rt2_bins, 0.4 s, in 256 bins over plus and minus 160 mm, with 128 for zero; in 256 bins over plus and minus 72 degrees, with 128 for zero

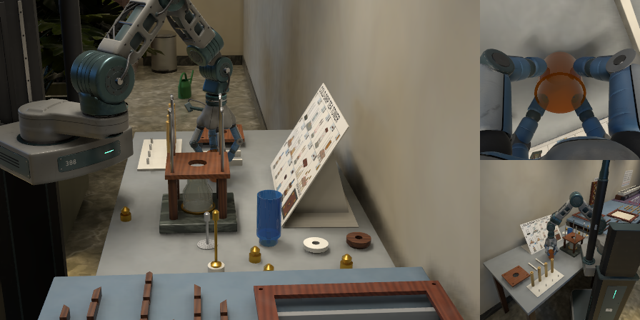R 206 442 792, 0 0 -100, 54 84 0, 51, tips 0 -35 157, 35 0 157, 0 36 157, -35 0 157. Base. Camera 1495 -813 1459, -65 68 -35, 72 69 0

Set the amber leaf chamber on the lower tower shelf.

0 128 128 138 128 128 128 197 128 128 128 128 128 128 128 128 128 128 128 128 128 128 128
